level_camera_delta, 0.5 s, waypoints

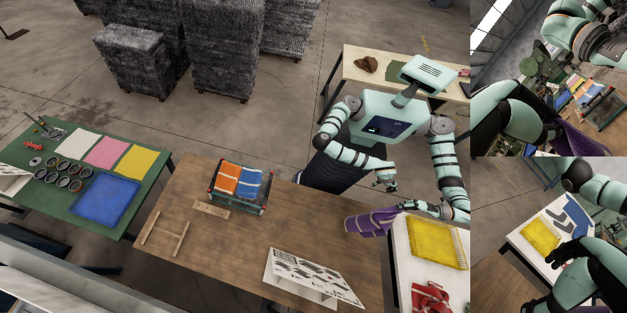R 786 916 391, 0 100 0, 95 0 -30, 61, tips 13 3 105, 18 76 105, 3 76 105. L 757 822 260, -48 86 15, 82 50 -26, 1, tips 13 -31 104, 18 -43 106, 3 -45 106. Base. Camera 2125, 2 85 53, 100 -2 0

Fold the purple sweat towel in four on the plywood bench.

R486488506506514497499t500500500i500500500m500500501 L504497502501500504499t502479491i499515493m501508496 B500500500
